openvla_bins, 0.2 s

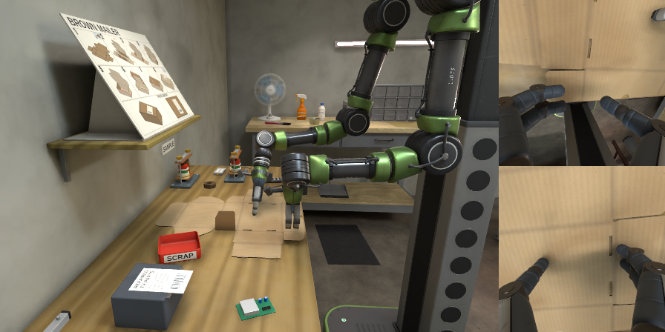R 24 145 1199, -12 95 30, 9 -29 95, 103, tips 0 -59 145, 12 58 147, -12 64 145. L 131 168 993, 3 86 51, 9 -51 86, 45, tips 0 33 129, 12 -30 130, -12 -27 129. Base. Camera 498, -1 -96 -28

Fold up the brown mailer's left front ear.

128 128 128 128 128 128 203 128 128 128 128 128 128 128 128 128 129 118 138 128 128 128 95 128 128 128 128 128 128 128 125 129 128 128 128
